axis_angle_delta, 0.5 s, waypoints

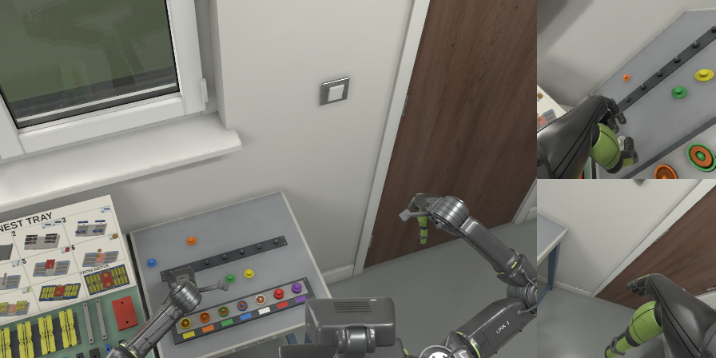R 451 -279 1039, 0 0 -100, 100 0 0, 96, tips 15 -12 123, 21 106 124, 4 106 125, -13 107 122, -28 104 102. L 392 360 845, 4 0 -100, -98 -19 -4, 13, tips 17 -27 107, 18 -67 108, 6 -44 74, -10 -40 66, -21 -39 59. Base. Camera -444 207 2406, 62 -5 -78, -8 -100 0

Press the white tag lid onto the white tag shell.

right position: 0.0 0.0 0.0
left position: 0.1 4.6 -3.1; rotation: 0.43 0.11 -0.89 0.9; gripper: 1.4; thumb: 0.0 0.1 0.0; index: 0.0 0.0 0.0; middle: 0.0 0.0 0.0; ring: 0.0 0.0 0.0; little: 0.0 0.0 -0.1
base: 0.0 0.0 0.0
